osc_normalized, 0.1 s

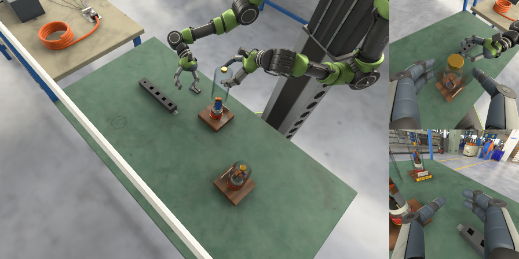R 556 -76 180, 44 86 -27, 89 -39 23, 31, tips 0 -25 145, 12 23 147, -12 24 147. L 426 31 317, 70 -30 -65, -39 -92 0, 66, tips 0 42 145, 12 -42 147, -12 -41 147. Base. Camera 813 612 1039, -21 -46 -86, -93 38 3

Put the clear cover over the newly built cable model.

[0.000, 0.000, 0.000, 0.000, 0.000, 0.000, 0.50, 0.000, 0.000, 0.000, 0.000, 0.000, 0.000, 0.000, 0.000, 0.000, -0.001, -0.001, -0.088, 0.000, 0.000, 0.000, 0.19, 0.000, 0.000, 0.000, 0.000, 0.000, 0.000, 0.000, 0.000, 0.000, 0.000, 0.000, 0.000]
